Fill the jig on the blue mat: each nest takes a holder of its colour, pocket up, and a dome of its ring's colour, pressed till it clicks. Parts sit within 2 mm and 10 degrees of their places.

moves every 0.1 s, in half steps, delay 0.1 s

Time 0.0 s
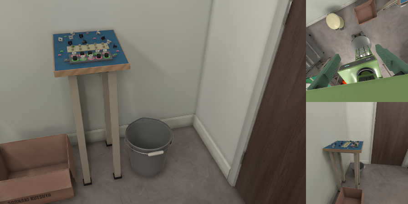C536 R301531456500600500598500518104e313379384

hold
B500500497
B500500489
B500500477
B500500465
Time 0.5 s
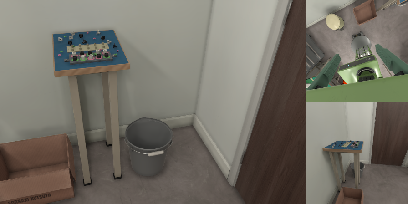C536 R304531456500600500599500515104e314379384

B500500455
B500500446
B500500439
B500500432
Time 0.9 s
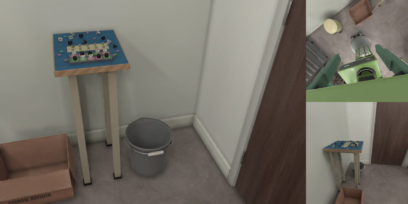C536 R318531458500600500600500501104e317379384

B500500427
B500500424
B500500423
B500500423
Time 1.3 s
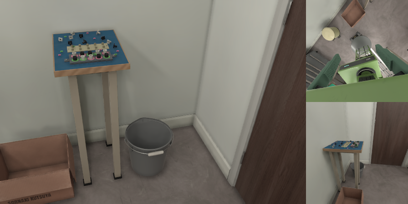C536 R340531456500600500598500479104e323379384

B500500425
B500500429
B500500435
B500500442
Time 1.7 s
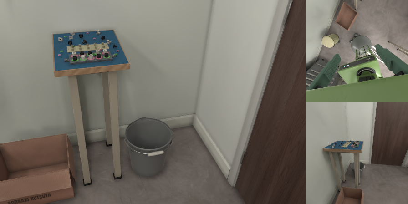C536 R361531449500600500590500457104e328379383

B500500450
B500500460
B500500470
B500500481
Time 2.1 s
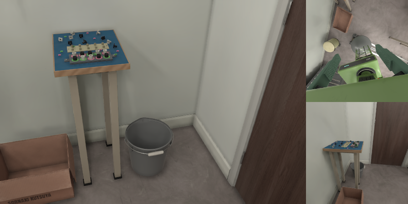C536 R373531442500600500583500445104e332379381

hold
hold
hold
R503500509500502500460 B500500499
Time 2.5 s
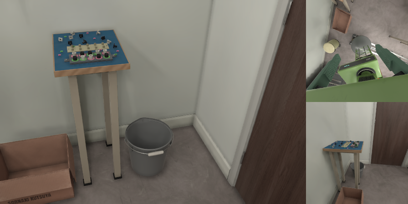C536 R375531441500600500582500443104e333379381

R510502522500502500460
R519504541499504502460
R528506560499506502460
R537508580498508499460
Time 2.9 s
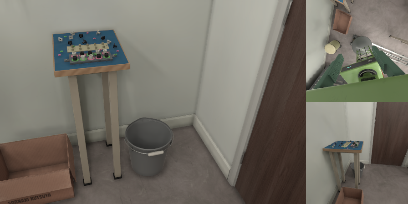C536 R377532445499600500581500441082e336379385

R542512592498510499460
R542514596499510502500
R542516596499510502500
R542516596500512500500
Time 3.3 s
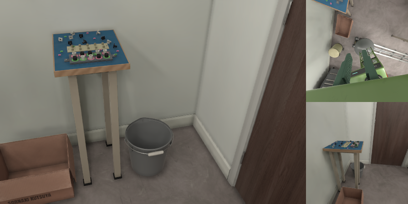C536 R387534467498600498576500435028e346383403

R542518596500512500500
R543520594499510502500
R541522594499510502500
R540522595500510500500
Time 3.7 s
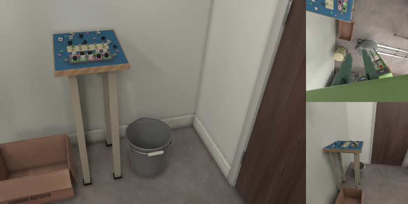C536 R397539488497600497570500429028e357389421

R540524595500510500500
R543526594500510500500
R543526594500510500500
R541526594500510500500
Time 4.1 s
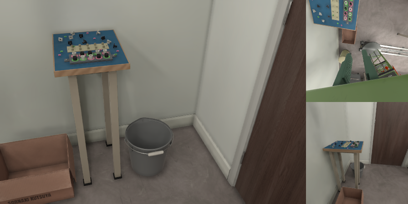C536 R406544509496600496564499424028e366397439

R541526594499510502500
R541528594501510502500
R541528594502510501500
R541530594500510500500
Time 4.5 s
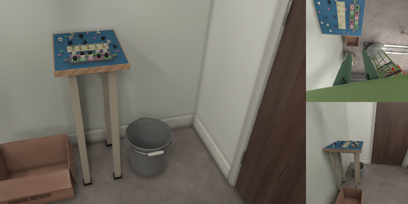C536 R415550529494600496558500419028e374408456

R541530594500510500500
R541532594500510500500
R540530591499510502500
R542532592499510502500
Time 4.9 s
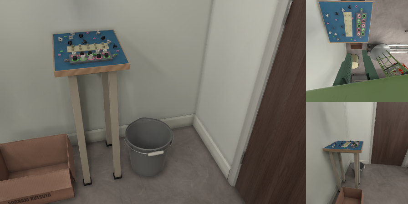C536 R424556550493600495552499415028e382421471

R544534592502510501500
R540534591502510501500
R538534589500510500500
R537532580500510500500
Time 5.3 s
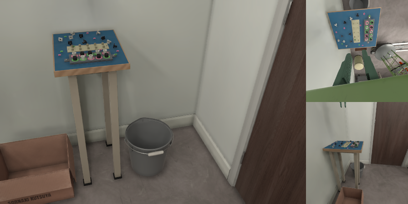C536 R433563570492600495545500411028e389437486

R530526567502508501500
R520516546502506501500
R511510526
R505504512
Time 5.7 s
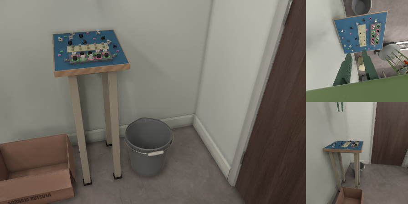C536 R438569583491599496540500409028e394451496

hold
hold
hold
R500502500502498501500
R502504501506496500500
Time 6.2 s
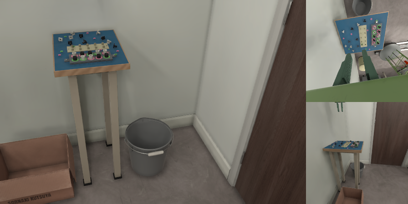C536 R439569584491600496540500409028e395452496

R504512499513494498500
R506522500520492496500
R510546501528488491500
R514570502531486488500
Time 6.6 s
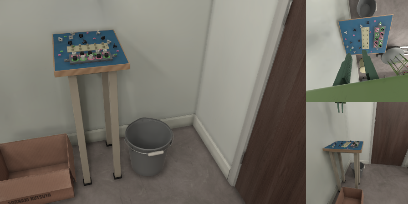C536 R439571584492600503544506410028e395450494

R518590501527488485500
R521600500524488484500
R521602500520490483500
R521602498516492480500
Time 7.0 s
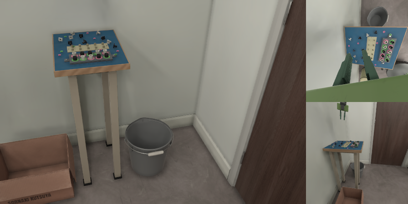C536 R443590584501597525554520419028e398452494

R520604497513492479500
R520604497511492478500
R520602497511492476500
R517602499509494476500
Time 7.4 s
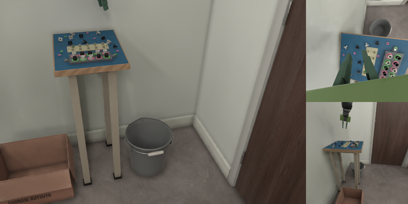C536 R447610584512593534562520424028e402463500

R515594500505494475500
R511586499504494474500
R509576498504494474500
R506566500504494474500
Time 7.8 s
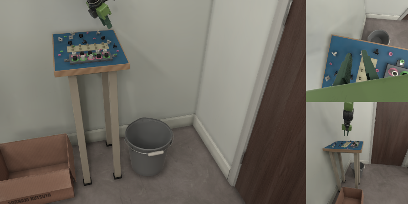C536 R451633583529587540569510429028e404478508

R504552499502494480500
R502534499500498487500
R502518499500500494500
R499506502
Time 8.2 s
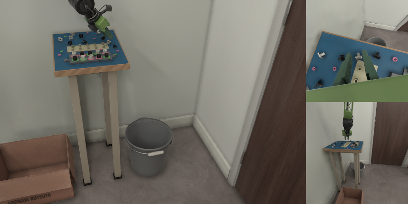C536 R453645583540581543573501431028e404489514

hold
hold
hold
R500506500
R499514498500502500500
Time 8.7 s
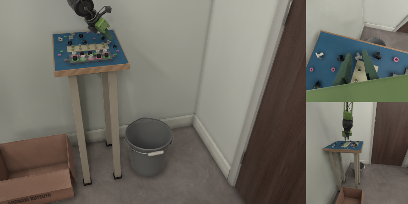C536 R452646583541581543573500431028e404490514

R499518498
R500518500500502500500
R500516500
R500512500
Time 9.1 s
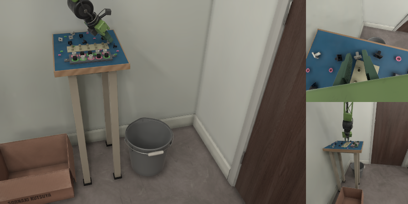C536 R452649583541581542572500430028e404492515

R500506500
R500504500
hold
hold
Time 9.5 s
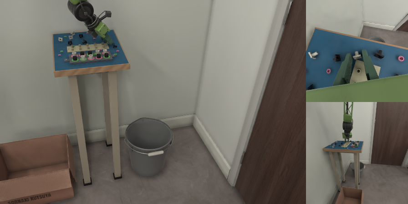C536 R452651583541581542572500430028e404494516

R500500500500500500486
hold
hold
hold
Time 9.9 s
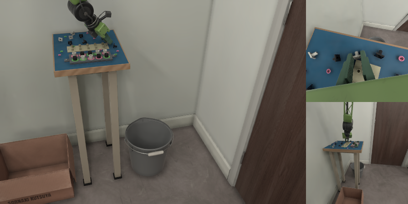C536 R452651583541581542572500430019e404494516

R500494500
R500486500
R499478498497494503500
R496478493491488508500
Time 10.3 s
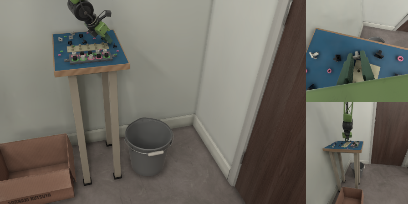C536 R452650583541581542572500430019e404493515

R491478483486482511500
R485480473481476513500
R483480466479474515500
R479484458477474514500
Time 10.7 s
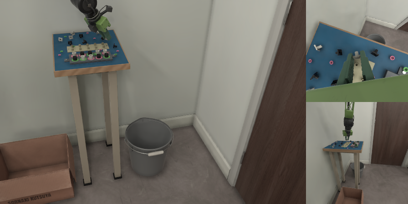C536 R450645580530587539580499440019e406486511

R476486453475474513500
R477488449476476512500
R479492446474478511500
R475494445472476510500
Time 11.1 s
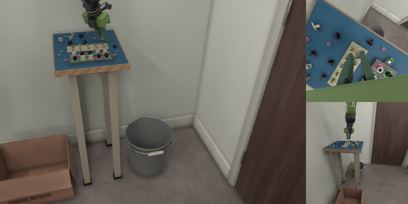C536 R445642570515595527590498457019e408479507

R473494444472476509500
R475496445471478508500
R475498445469478507500
R475500445469476505500
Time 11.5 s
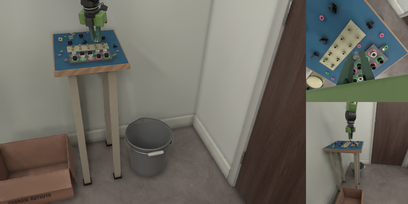C536 R440641557505599509597497474019e408476505

R476500447471476506500
R479502450470478504500
R481504453470478504500
R480504456468478501500
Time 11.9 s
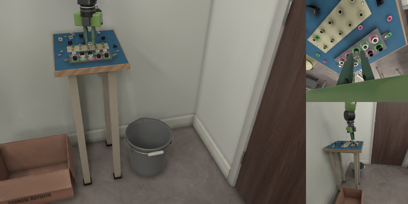C536 R435640546502599487600497492019e406476506

R483504459468478501500
R486506464469478499500
R488506469470478497500
R491506474470478497500
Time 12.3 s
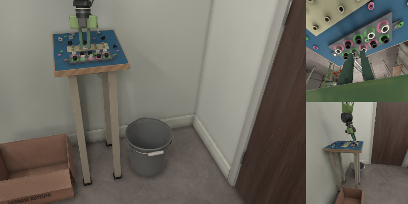C536 R431641537505594465600498510019e402480511

R492506479471480498500
R496506486476482497500
R498506491482486497500
R499506496488492497500
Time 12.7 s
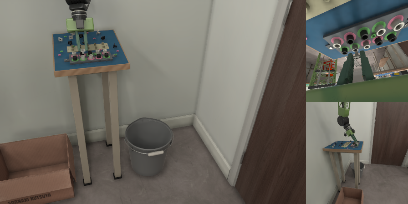C536 R430642532513584448597500525019e397487516

R501502498494496498500
hold
R500502500
hold
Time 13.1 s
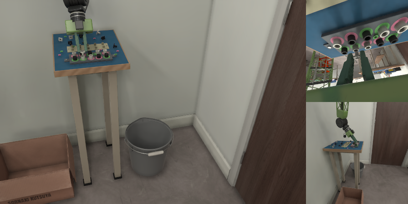C536 R430643531517581444596500529019e396490518

hold
hold
R501502498
R499506498
R499510498
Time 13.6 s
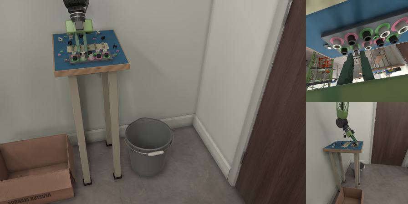C536 R430644531517581444596500529019e396490518

R500510500
R500510500
R500512500
R500512500
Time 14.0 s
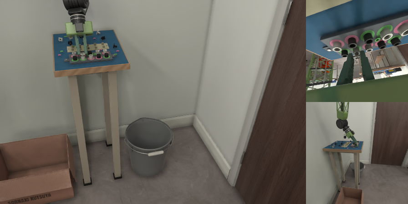C536 R430646531517581444596500529019e396491519

R500512500
R500508500500500500510
R500504500500500500504
hold
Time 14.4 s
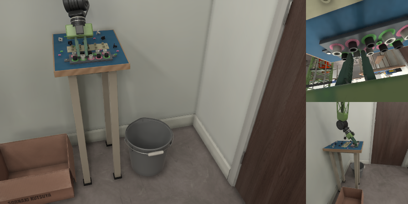C536 R430648531517581444596500529027e396493519

hold
hold
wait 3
R500482500
R500466500
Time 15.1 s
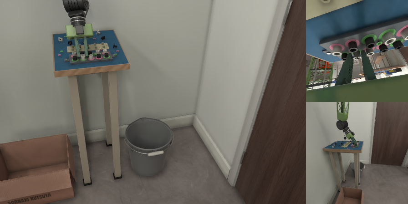C536 R430648531517581444596500529023e396494519

R502468501503508497500
R504484501507518496500
R506490502512526495500
R507490504514530494508
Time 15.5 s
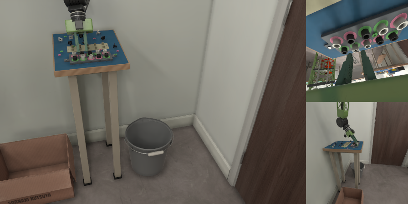C536 R430643531516582445597498525023e397488517

R508492507514532494500
R511496505514532494500
R513496504514532494500
R515496506514530494500
